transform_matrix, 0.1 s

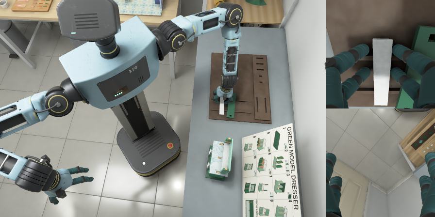R 315 -355 438, 0 0 -100, 0 100 0, 112, tips 19 -66 131, 19 66 131, -19 66 131, -19 -66 131. L 230 450 23, 0 0 -100, 66 75 0, 29, tips 19 23 131, 19 -23 131, -19 -23 131, -19 23 131. Base. Camera 606 -94 1261, -38 17 -91, 55 83 -7
right matrix: -1.000 -0.001 -0.002 0.315 -0.001 1.000 0.001 -0.355 0.002 0.001 -1.000 0.438; gripper: 0.112; thumb: 0.019 -0.066 0.131; index: 0.019 0.066 0.131; middle: -0.019 0.066 0.131; ring: -0.019 -0.066 0.131
left matrix: -0.754 0.657 -0.001 0.230 0.657 0.754 -0.004 0.450 -0.002 -0.004 -1.000 0.023; gripper: 0.029; thumb: 0.019 0.023 0.131; index: 0.019 -0.023 0.131; middle: -0.019 -0.023 0.131; ring: -0.019 0.023 0.131
base: 0.000 0.000 0.000

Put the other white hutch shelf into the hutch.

right matrix: -1.000 -0.001 -0.001 0.315 -0.001 1.000 0.001 -0.355 0.001 0.001 -1.000 0.438
left matrix: -0.754 0.657 -0.001 0.230 0.657 0.754 -0.004 0.450 -0.001 -0.004 -1.000 0.023; gripper: 0.020; thumb: 0.019 0.019 0.131; index: 0.019 -0.018 0.131; middle: -0.019 -0.018 0.131; ring: -0.019 0.018 0.131
